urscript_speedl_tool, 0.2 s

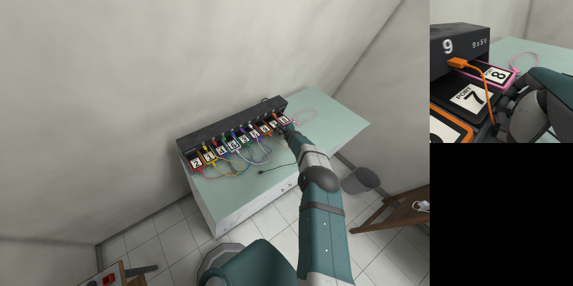R 396 768 637, -32 81 49, 80 -5 60, 1, tips 14 36 106, 19 59 109, 6 45 63. Base. Head 60 55. Camera 785, 0 82 57, 100 0 0

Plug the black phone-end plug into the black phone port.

speedl(in_tool([0.006, -0.001, 0.004, 0.00, 0.00, 0.00]), a=5)
rq_move(255)
set_thumb([0.000, 0.000, 0.000])
set_index([0.000, 0.000, 0.000])
set_middle([0.000, 0.000, 0.000])
set_base([0.000, 0.000, 0.00])
set_head([0.00, 0.00])
